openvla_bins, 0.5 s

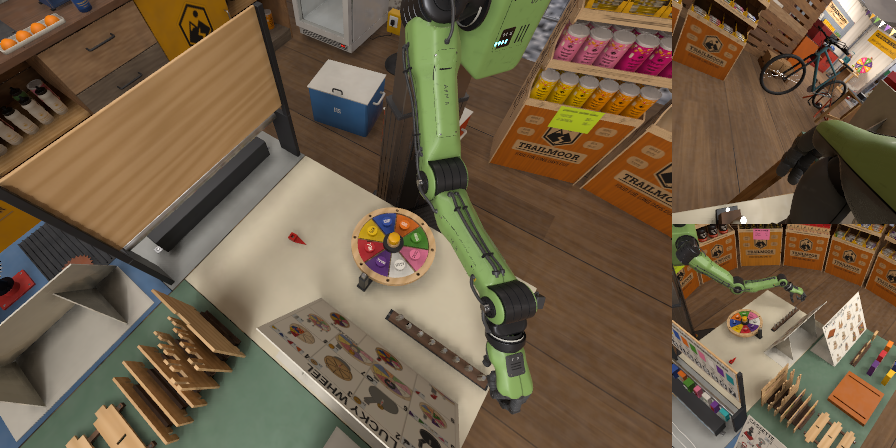R 338 327 633, 0 55 83, 22 81 -54, 49, tips 15 15 125, 24 79 125, 7 79 125, -10 40 66. Base. Camera 849, -6 -46 -89

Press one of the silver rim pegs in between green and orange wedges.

134 145 167 128 126 125 98 128 133 128 127 123 128 128 123 128 128 128 128 128 128 128
